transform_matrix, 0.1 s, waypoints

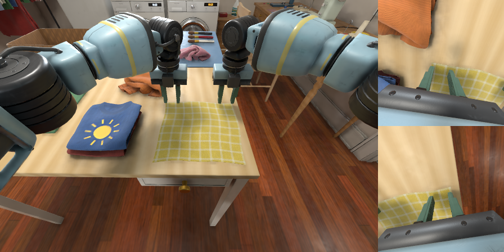R 665 -124 831, 0 -1 -100, -1 -100 1, 34. L 670 70 827, -1 0 -100, -1 -100 0, 34. Base. Camera 233 1 1170, 67 1 -75, 2 -100 0
right matrix: 1.000 -0.009 0.000 0.665 -0.009 -1.000 -0.009 -0.124 0.001 0.009 -1.000 0.831; gripper: 0.034
left matrix: 1.000 -0.010 -0.009 0.670 -0.010 -1.000 0.000 0.070 -0.009 0.000 -1.000 0.827; gripper: 0.034
base: 0.000 0.000 0.000

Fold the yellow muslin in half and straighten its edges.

right matrix: 1.000 -0.006 0.001 0.665 -0.006 -1.000 -0.005 -0.124 0.001 0.005 -1.000 0.831
left matrix: 1.000 0.000 0.000 0.670 0.000 -1.000 0.000 0.069 0.000 0.000 -1.000 0.827
